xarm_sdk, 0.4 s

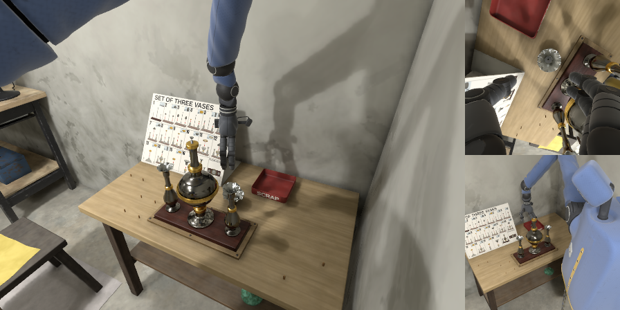R 316 -874 939, -1 2 -100, -75 66 2, 99, tips 0 -62 176, 15 60 178, -15 60 178. Base. Camera -375 -378 1493, 67 -50 -54, -61 -79 -2
arm.set_servo_cartesian([316.3, -874.4, 939.1, 178.9, 0.2, -131.0])
arm.set_gripper_position(553)
arm.move_thumb(0.0, -61.6, 176.4)
arm.move_index(15.2, 60.1, 177.9)
arm.move_middle(-15.2, 59.9, 178.0)
base.move(0.0, 0.0, 0.0)

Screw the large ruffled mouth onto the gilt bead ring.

arm.set_servo_cartesian([306.3, -874.5, 902.5, 179.1, 0.4, -113.6])
arm.set_gripper_position(557)
arm.move_thumb(0.0, -62.5, 176.6)
arm.move_index(15.2, 60.5, 177.8)
arm.move_middle(-15.2, 59.7, 177.7)
